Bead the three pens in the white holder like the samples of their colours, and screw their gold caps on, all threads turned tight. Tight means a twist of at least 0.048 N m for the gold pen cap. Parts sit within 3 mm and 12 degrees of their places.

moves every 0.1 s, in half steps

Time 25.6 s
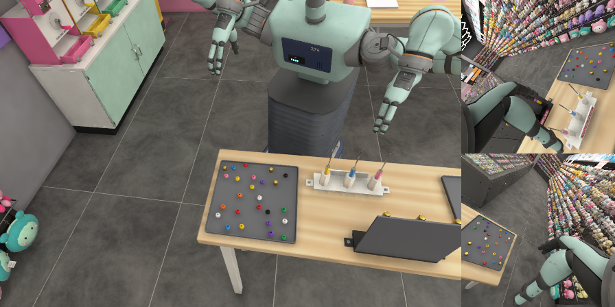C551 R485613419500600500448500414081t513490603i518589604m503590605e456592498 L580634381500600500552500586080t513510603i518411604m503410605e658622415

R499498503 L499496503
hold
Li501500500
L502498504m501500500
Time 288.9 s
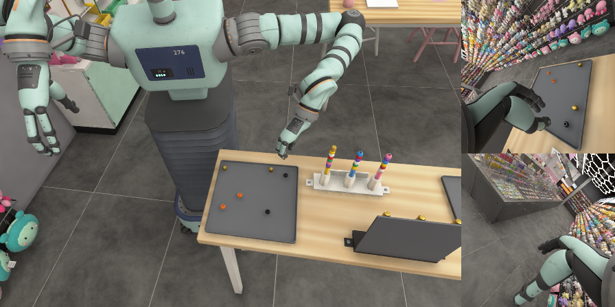C551 R418588340500600500499500400081t513490603i518589604m503590605e357561404 L523671387500600501565499576018t513476604i520446605m505445605e576621466

Re503502496 L448566520500468500500e500522482
L459556515498478501500e499536485
L473542508497486499500e498538487
L487524506e497530493
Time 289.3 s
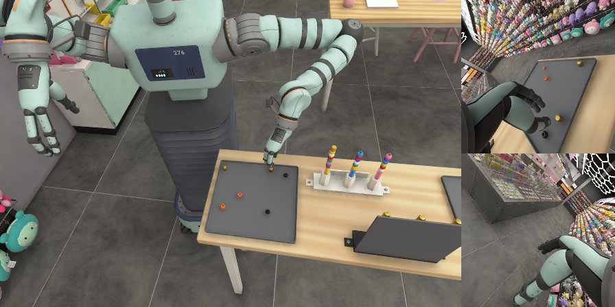C551 R418588340500600500499500400081t513490603i518589604m503590605e357562403 L514684390500600500551500586018t513476604i520446605m505445605e576628463

L495508504
hold
L500496500500500500500
L500496500
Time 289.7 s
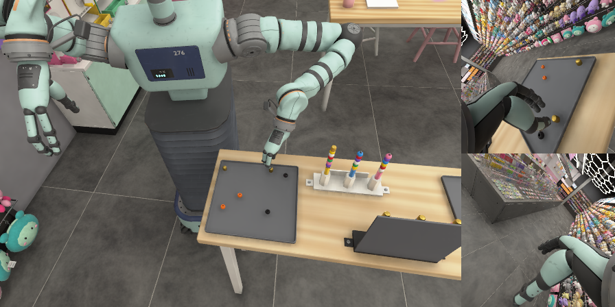C551 R418588340500600500499500400081t513490603i518589604m503590605e357562404 L514685390500600500550500587018t513476604i520446605m505445605e576630463

hold
hold
hold
L500496504
hold
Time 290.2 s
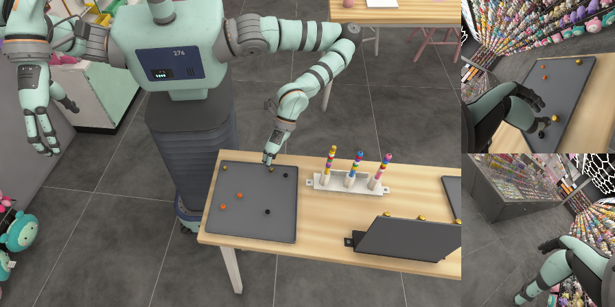C551 R418588340500600500499500400081t513490603i518589604m503590605e357562404 L514685391500600500550500587018t513476604i520446605m505445605e576629463

hold
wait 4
L498518501
L498540501
L498540501
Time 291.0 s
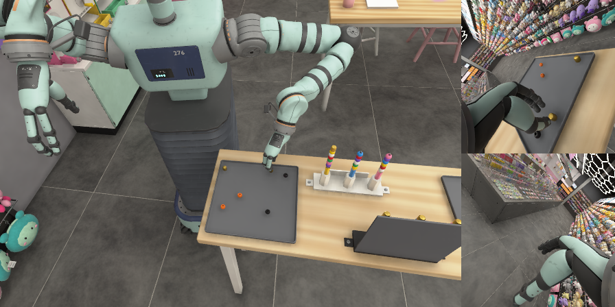C551 R418588340500600500499500400081t513490603i518589604m503590605e357562403 L514690390500600500550500587018t513476604i520446605m505445605e575633464

L499530503t500498500i500502500m500503500
L499518503t500496500i500504500m500505500
L498508501i500504500m500505500
Lt500496500i500505500m500506500
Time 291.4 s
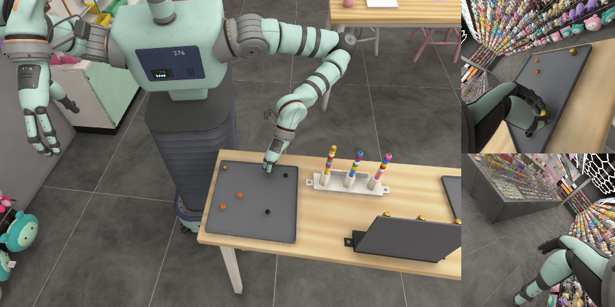C551 R418588340500600500499500400081t513490603i518589604m503590605e357562404 L514695390500600500550500587011t513473604i520449605m505449606e574638464

L499498503t500496500i500505500m500506500
Lt500501500i500505500m500506500
Lt500498500i500501500m500502499
Lt500496499i500501499
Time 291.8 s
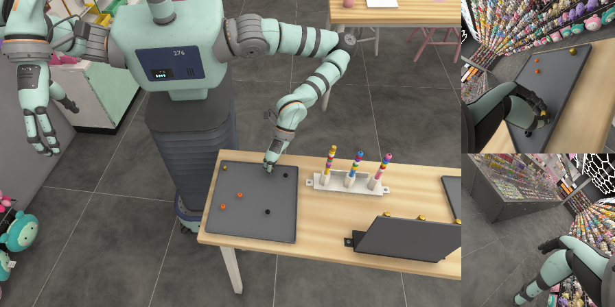C551 R418588340500600500499500400081t513490603i518589604m503590605e357562403 L514695390500600500550500587008t513474605i520452606m505453606e574638464

L499492503
L498484501t500493498i500502499m500503498
L501470497500498500500m500503499
L506452493500496500500
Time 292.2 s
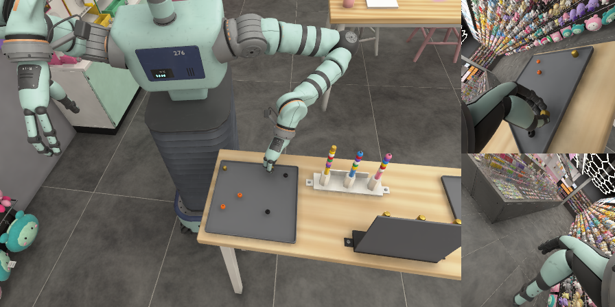C551 R418588340500600500499500400081t513490603i518589604m503590605e357562403 L514692390500600500549500587007t513472604i520452605m506452605e575635464

L513432481500490500500
L523420469500482500500
L532414460500474500500e507446481
L539414457500470500500
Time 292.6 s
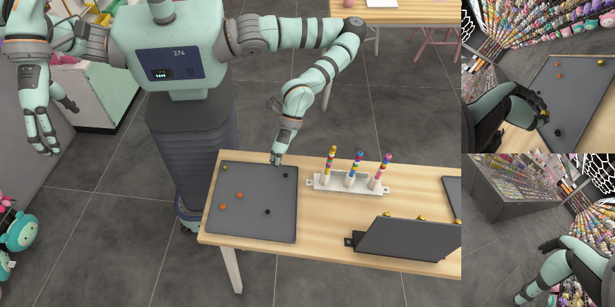C551 R418588340500600500499500400081t513490603i518589604m503590605e357562403 L518679385500600501541500591007t513472604i521452605m506452606e576622460

L544414457497468499500
L547416460497466499500
L554422465500466500500
L562428468500464500500
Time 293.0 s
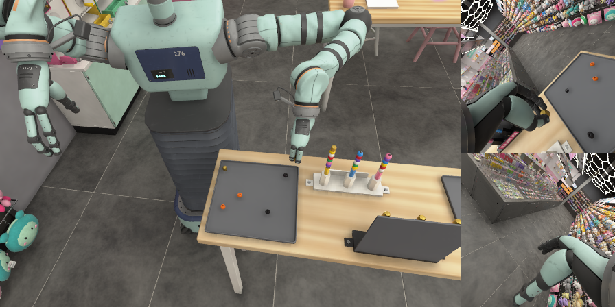C551 R418588340500600500499500400081t513490603i518589604m503590605e357562404 L530659374499600500514500599007t513472604i521452605m506452606e576615458

L573436472499464498500
L583446479499466498500
L591460490499468498500t501495499m500504498
L597474503499470498500
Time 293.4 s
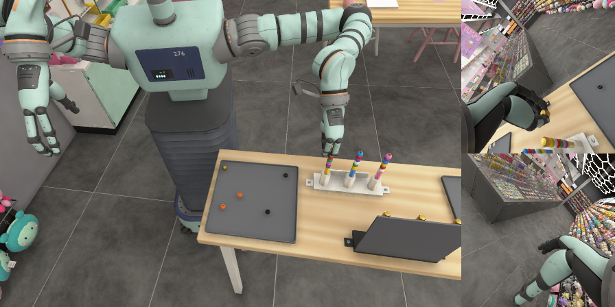C551 R418588340500600500499500400081t513490603i518589604m503590605e357562404 L548648369499600500488500599007t513472604i521452605m506452606e576614459

L596488516499474498500
L589498524499480498500
L569502525501488497500
L547504520501494497500
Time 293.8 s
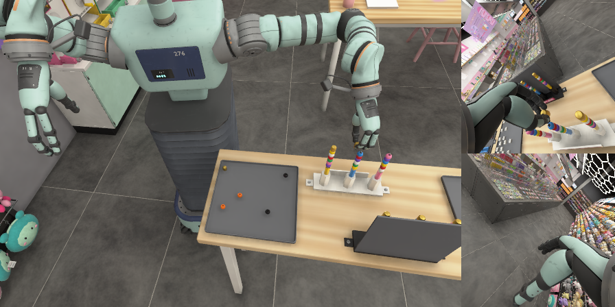C551 R418588341500600500499500400081t513490603i518589604m503590605e357562404 L567647372499600500473500596007t513472605i521452605m506452606e576621465

L523502511
hold
L499496503
hold
hold
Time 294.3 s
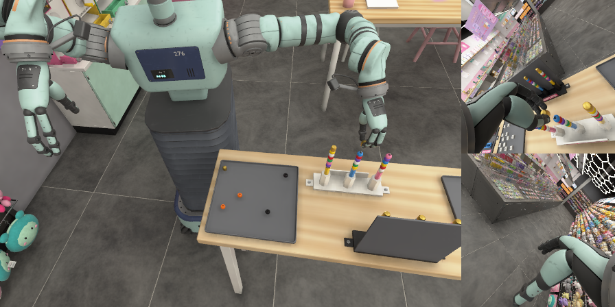C551 R418588340500600500499500400081t513490603i518589604m503590605e357562404 L570647374500600500472500596007t513472605i521452605m506452606e576622467

hold
hold
hold
hold
hold
L496496502
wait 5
L498504501m499503499
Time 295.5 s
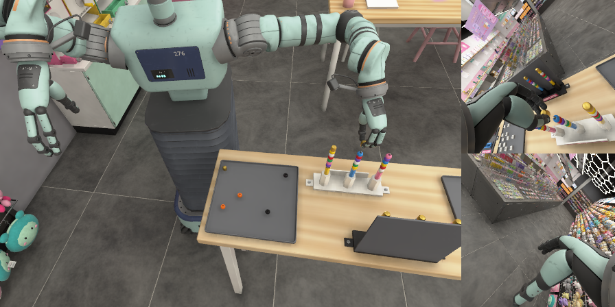C551 R418588340500600500499500400081t513490603i518589604m503590605e357562404 L570647373500600500472500596007t513472605i521452605m506452605e576622467

L498510501
L498514501
L496514502
L497510504
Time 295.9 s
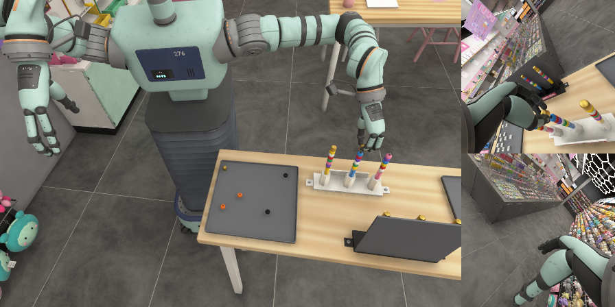C551 R418588340500600500499500400081t513490603i518589604m503590605e357562404 L570651373500600500472500596007t513472605i521452605m505453606e576623467

L499506503
L499504503
L499502503
hold
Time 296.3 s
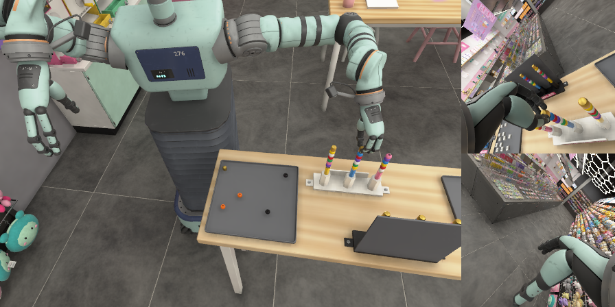C551 R418588340500600500499500400081t513490603i518589604m503590605e357562404 L570653373500600500472500596007t513472605i521452605m505453606e576624467

L498500501
hold
L497496504
L497496504
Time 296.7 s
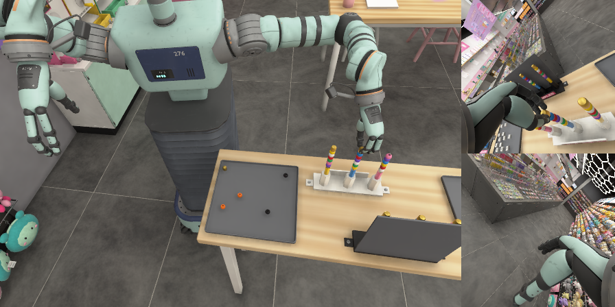C551 R418588340500600500499500400081t513490603i518589604m503590605e357562404 L570653373500600500472500596007t513472605i521452605m505453606e576624467

hold
L499496503500506500500t500492498i499503499
L497496504500538500500t501488496i498505498m500505498
L498496505500574500500t501485495i498507498m500507497
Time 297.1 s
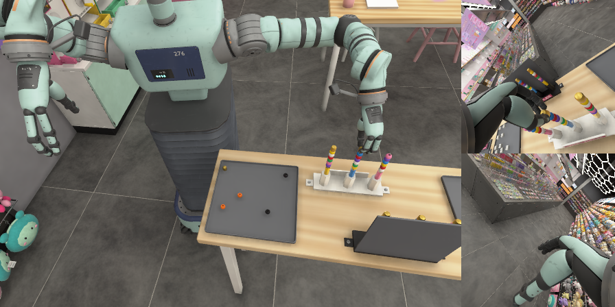C551 R418588340500600500499500400081t513490603i518589604m503590605e357562404 L570653374500600501492499600006t513471604i520452605m505453606e576626468

L500496504500592500500e499530478
L501498502500594500500
L500498500499594498500
L498496501499594498500
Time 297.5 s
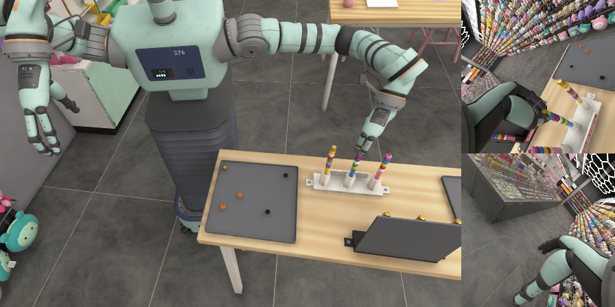C551 R418588340500600500499500400081t513490603i518589604m503590605e356562404 L570653374500600500552500585005t514470604i520452606m506453606e576630461

L498496501500594500500e503478432
L498498501500580500500t500490497i499506498m499505498
L498498501500510500500t500497499i500502499m500502499
L497500504500434500500t500501500i500499500m500499500
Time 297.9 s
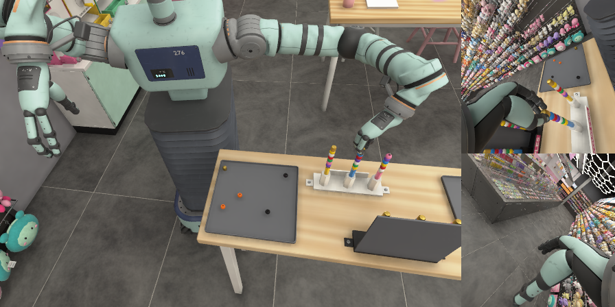C551 R418589340500600500499500400081t513490603i518589604m503590605e356562404 L570653373500600501579500561006t513471604i520451606m505453606e576626452

L497502508500400500500t500501500i500498500m500498500
L497502508499394498500t501502500i499498500m500498500e495518564
L497500504497392499500t501502500i499498500m500497500
L496496500498394501500t501505500i500495500m500494500
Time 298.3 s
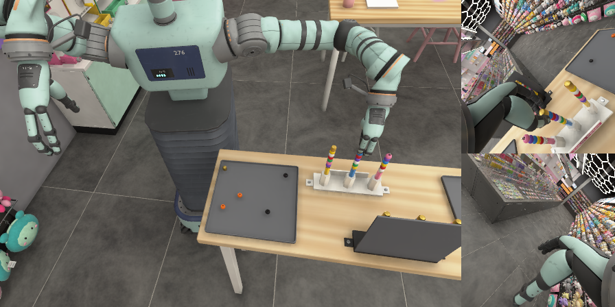C551 R418588341500600500499500400081t513490603i518589604m503590605e356562404 L570654374500600501511499599012t514473605i520449606m505450606e575629466

L496494500498396501500t500504500
L494494501497396499500t499502500i500497500e504444489
L495496503500396500500
L496496502500394500500i500501500
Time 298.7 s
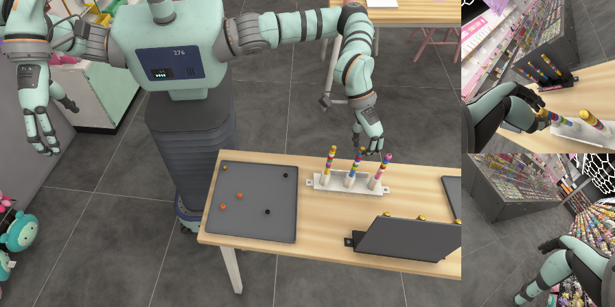C551 R418588341500600500499500400081t513490603i518589604m503590605e356562404 L570654374500600501437499578019t513476605i520445606m505445606e576616465

L497496499498394501500m500501499
L497496499497394499500t500496500i500504500m500504499
L497496499499394498500t500495500i500506500m500506500
L497494499500402500500t500495500i500507500m500505500
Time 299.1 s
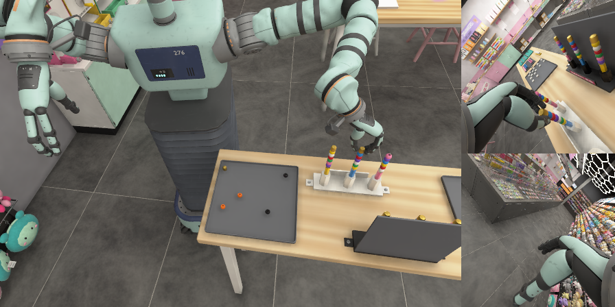C551 R418588340500600500499500400081t513490603i518589604m503590605e357562404 L570654373500600500401500510011t513473605i520449606m505449606e572596448

L496494502500438500500t500495500i500507500m500505500
Lt499500500i500507500m500506500
L500496504500496500500t500496499i499503499m500503499
L500496504500506500500t501490496i499504497m500504497
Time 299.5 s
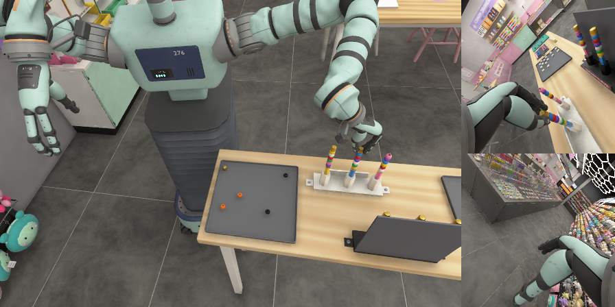C551 R418588341500600500499500400081t513490603i518589604m503590605e357562404 L570654373500600500400500493008t512473605i520454607m505452606e569591441

L497496504500544500500t502484494i498505496m499505496
L497496504500584500500
L500496504500602500500t502485495i498508497m499507497
L500496504500606500500e523590586
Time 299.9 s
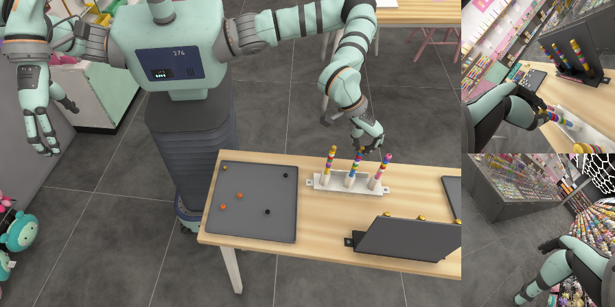C551 R418588340500600500499500400081t513490603i518589604m503590605e356562404 L570654373500600501415500552005t514470604i520452606m505452605e575603454

L498496505498606501500t500487496
L497496504498606501500
L499496503500606500500
L501498502500604500500
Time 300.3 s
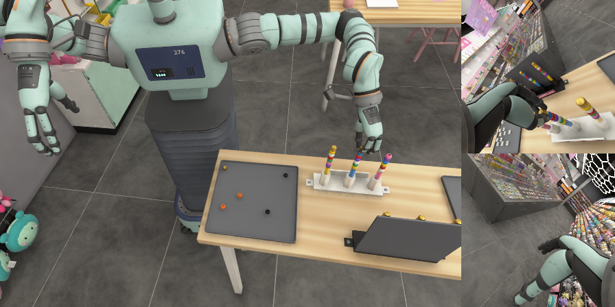C551 R418588340500600500499500400081t513490603i518589604m503590605e356562404 L570654374500600501478499598005t514470604i520453606m504452605e576622468

L501498502498604501500
L501496502498606501500
L501496502500606500500
L498496501499606498500e505496436
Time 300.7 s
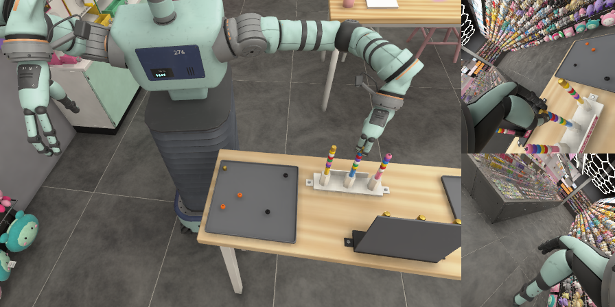C551 R418588340500600500499500400081t513490603i518589604m503590605e356562404 L570654374500600501554500584005t514470604i520453606m504452605e576628463

L498496501499606498500
L498496501500590500500t499490497i499507498m500505498
L498494501500516500500t500497499i500502499m500502499
L497494504500438500500t500501500i500499500m500499500
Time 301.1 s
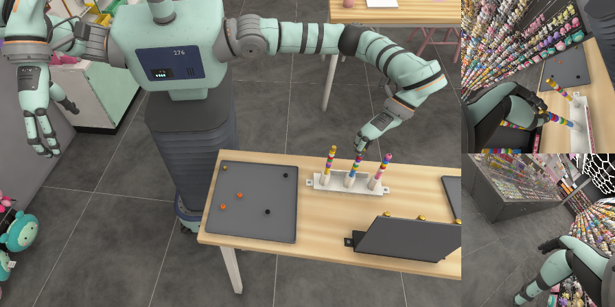C551 R418589340500600500499500400081t513490603i518589604m503590605e356561404 L570654373500600501579499561006t514471604i521452606m504452605e576625453

L497494508500402500500t500501500i499498500m500499500
L497494508499394498500t500501500i500498500m500498500e496510562
L495496504499394498500t500502500i500497500m500498500
L496496500498396501500t500504500i500494500m500496500
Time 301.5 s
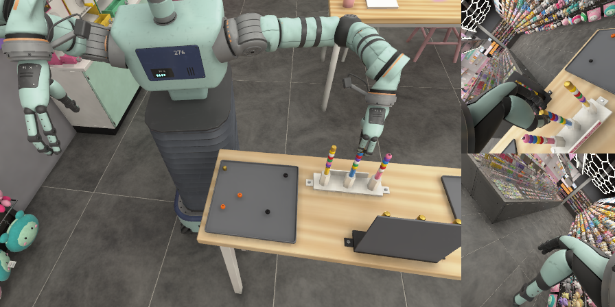C551 R418588341500600500499500400081t513490603i518589604m503590605e356562404 L570654374500600501511499599011t514473605i520450606m504449606e576626467

L496496497498396501500t500504500m500496500
L496496500500396500500t500502500m501497500
L496496502499394498500i500499499
L496496502499394498500t499500500
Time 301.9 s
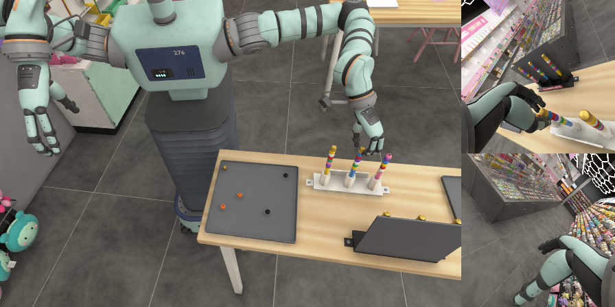C551 R418588340500600500499500400081t513490603i518589604m503590605e356562404 L570654374500600501445499584018t513476605i520445606m505445606e576613466

L498496501498394501500
L498496501498394501500t499497500i500504500m500503500
L498496501500394500500t500495500m500506500
L498494501502402499500t500495500i500505500
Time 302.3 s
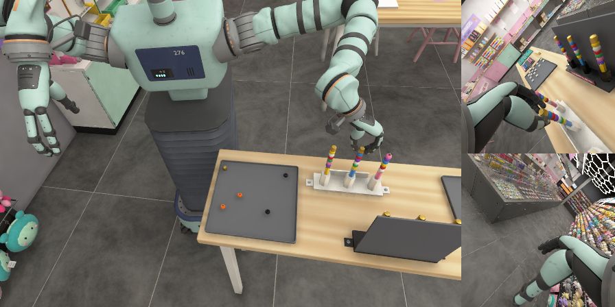C551 R418588340500600500499500400081t513490603i518589604m503590605e357562404 L570654373499600500401499511012t513473605i520449605m505449606e572596448

L498494501501438497500t500495500i500505500m500506500
Li500505500m500506500
L500494504500496500500t500498499i500501499m500502499
Lt501493498i499502499m500503498
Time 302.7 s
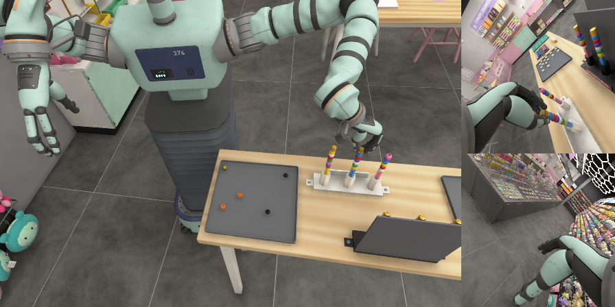C551 R418588341500600500499500400081t513490603i518589604m503590605e357562404 L570654373500600500400500492008t512473605i521451605m506452606e569591441

L497496504500506500500t502487495i499504498m499505496
L496498502500540500500t502485495i498506498m499506497
L497498504500580500500
L498496505500600500500i498507498m500507497
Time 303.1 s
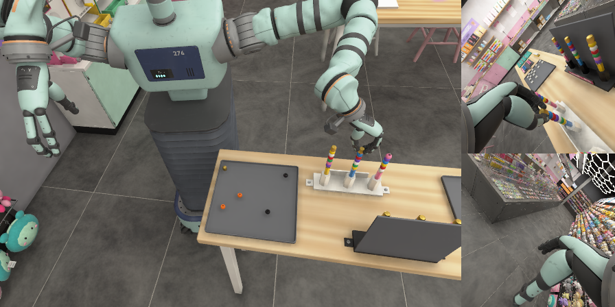C551 R418589340500600500499500400081t513490603i518589604m503590605e356562404 L569654373500600500405500532006t513470604i520451605m505452605e572597449

L501496506500604500500
L500496504500606500500i499508497e513584580
L499496503498606501500
L498496501498606501500
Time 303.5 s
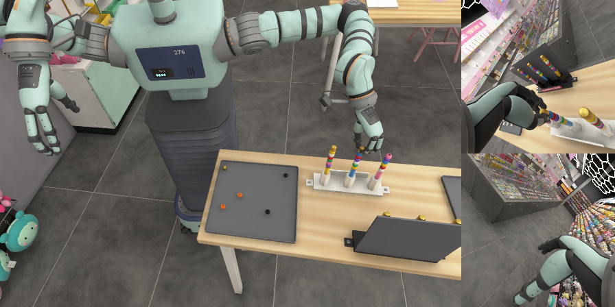C551 R418588341500600500499500400081t513490603i518589604m503590605e356561404 L570654374500600500457500590006t514470604i520451605m505452605e576615466

L499496503500606500500t499487495m500506497
L501496502500606500500
L501496502500604500500
L501496502500604500500
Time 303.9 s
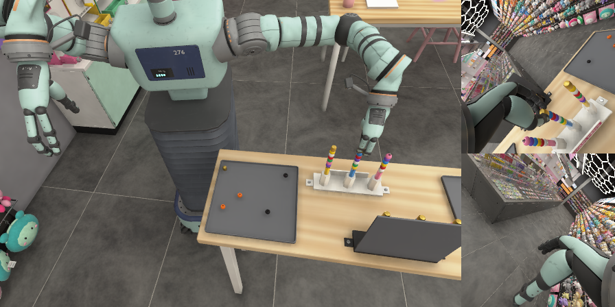C551 R418588340500600500499500400081t513490603i518589604m503590605e356562404 L570654374500600501534499594006t513470604i520451605m506452605e576625467

L498496501500606500500
L498496501500606500500e503486428
L498496501500596500500t499489496i499505498m499504498
L497496504500526500500t500496499i500502499m500502499
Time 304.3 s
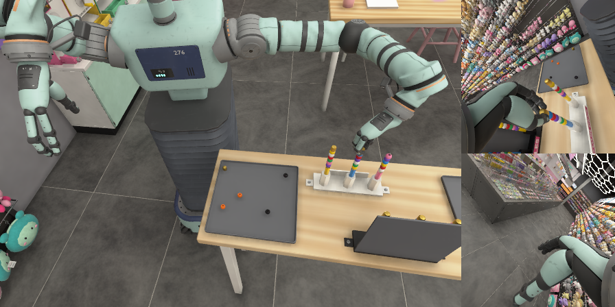C551 R418589340500600500499500400081t513490603i518589604m503590605e356562404 L571654373500600500586500551006t513470604i520451605m505452605e576622453

L498496505500444500500t500501500i500499500m500499500
L497494508500404500500i500499500
L496494506499394498500t501502500i500498500m500498500
L497496504499394498500t501502500i500497500m500498500
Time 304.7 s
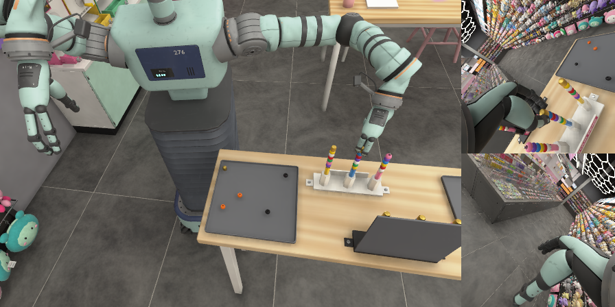C551 R418588341500600500499500400081t513490603i518589604m503590605e356561404 L570654374500600501533499594010t513473604i521449605m506450605e576623465

L496496500498394501500t501504500i500496500m500497500e497476535
L496496500498396501500t500502500m500497500
L496496500499396498500
L496494502499394498500m500498500
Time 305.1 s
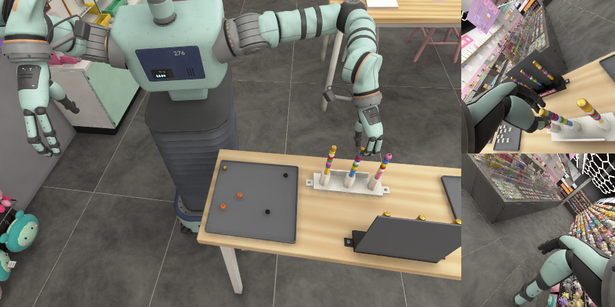C551 R418588340500600500499500400081t513490603i518589604m503590605e357562403 L570654374500600501456499590016t513475604i521446605m506447605e576615468

L496494502498394501500
L496496500498394501500t499501500i499500500
L497496499500394500500t499498500i499502500m500503500
L498496501502394499500t499495500i499504500m500505500
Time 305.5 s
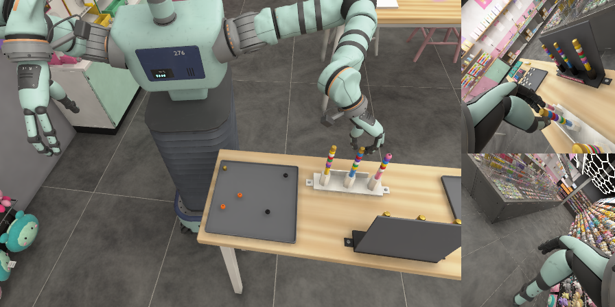C551 R418588340500600500499500400081t513490603i518589604m503590605e357562404 L570654374499600500405499531015t513475604i520447605m506447605e574600454

L498496501501398497500i500504500m500505500
L498494501501434497500t500495500i500504500m500506500
L497494504500474500500t500499500i500505500m500504500
Li500501500m500502499
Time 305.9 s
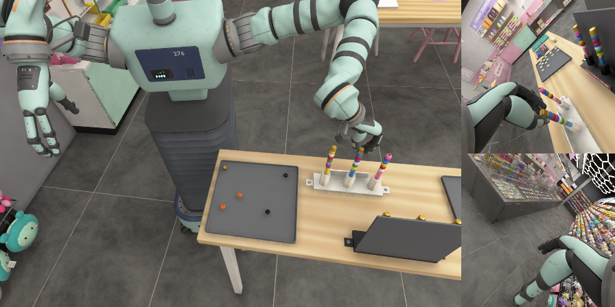C551 R418589340500600500499500400081t513490603i518589604m503590605e357562404 L570654373500600500400500492009t512472605i520451606m506451606e569592441

L500496504500506500500t501493498i499502499m499503498
L499496503500542500500t502487496i499503498m499505497
L497496504500580500500t502484495i499505498m499506497
L498496505500600500500t502486495i499506498
